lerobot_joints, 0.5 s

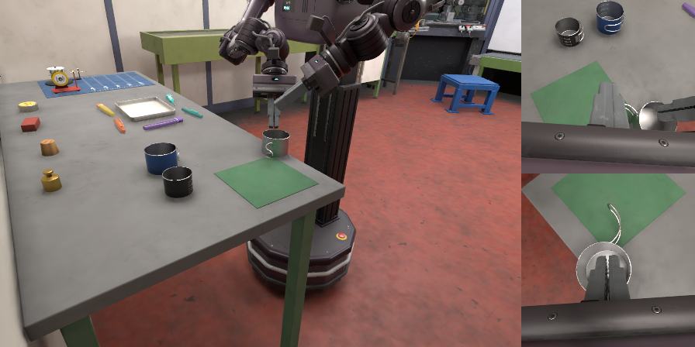R joints 41 -10 -63 82 -51 -61 -109, 426 270 79, 35 48 -80, 80 -59 0, 2. L joints 51 104 -70 119 -21 14 -104, 480 356 162, 62 -45 -64, -59 -81 0, 0. Torso joints 760. Camera 925 869 364, -53 -69 -48, -80 60 3
{"right_j1.pos": 41.2, "right_j2.pos": -9.8, "right_j3.pos": -63.1, "right_j4.pos": 81.7, "right_j5.pos": -51.4, "right_j6.pos": -60.7, "right_j7.pos": -108.8, "right_grip.pos": 2, "left_j1.pos": 50.5, "left_j2.pos": 103.7, "left_j3.pos": -70.2, "left_j4.pos": 118.6, "left_j5.pos": -21.0, "left_j6.pos": 14.0, "left_j7.pos": -104.0, "left_grip.pos": 0, "t1.pos": 759.8}

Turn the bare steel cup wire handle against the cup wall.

{"right_j1.pos": 45.8, "right_j2.pos": -10.4, "right_j3.pos": -65.6, "right_j4.pos": 81.2, "right_j5.pos": -60.0, "right_j6.pos": -62.4, "right_j7.pos": -91.5, "right_grip.pos": 15, "left_j1.pos": 50.5, "left_j2.pos": 103.7, "left_j3.pos": -70.2, "left_j4.pos": 118.6, "left_j5.pos": -21.0, "left_j6.pos": 14.0, "left_j7.pos": -104.0, "left_grip.pos": 0, "t1.pos": 760.0}
